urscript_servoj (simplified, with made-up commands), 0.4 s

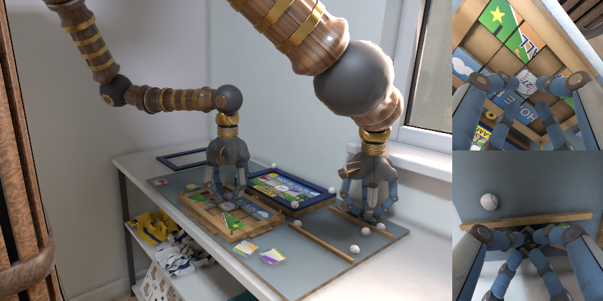R joints 39 50 -86 65 49 -73 -10, 762 -268 41, 7 -1 -100, 78 63 5, 18, tips 0 -21 176, 25 0 178, 0 16 173, -26 1 178. L joints 45 33 -105 106 32 -95 66, 463 4 68, 0 -1 -100, -100 0 0, 42, tips 0 31 179, 31 0 179, 0 -31 179, -31 0 179. Torso joints 534. Base. Camera -50 -713 488, 55 78 -31, 82 -58 0
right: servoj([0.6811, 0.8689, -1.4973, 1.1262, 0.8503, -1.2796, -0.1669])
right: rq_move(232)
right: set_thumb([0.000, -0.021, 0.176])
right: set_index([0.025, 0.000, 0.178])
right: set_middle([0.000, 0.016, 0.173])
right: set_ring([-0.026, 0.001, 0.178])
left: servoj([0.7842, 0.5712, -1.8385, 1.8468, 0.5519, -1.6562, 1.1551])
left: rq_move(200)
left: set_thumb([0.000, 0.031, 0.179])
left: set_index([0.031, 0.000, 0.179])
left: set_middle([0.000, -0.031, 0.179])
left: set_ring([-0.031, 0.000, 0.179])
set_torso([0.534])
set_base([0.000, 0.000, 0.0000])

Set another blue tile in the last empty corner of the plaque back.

right: servoj([0.7835, 0.8425, -1.4943, 1.3771, 0.7974, -1.4470, 0.1931])
right: rq_move(252)
right: set_thumb([0.000, -0.014, 0.172])
right: set_index([0.007, 0.000, 0.167])
right: set_middle([0.000, 0.008, 0.169])
right: set_ring([-0.006, 0.000, 0.167])
left: servoj([0.9785, 0.6401, -1.9255, 1.9950, 0.5957, -1.7126, 1.1716])
left: rq_move(199)
left: set_index([0.032, 0.000, 0.179])
set_base([0.000, 0.000, 0.0003])
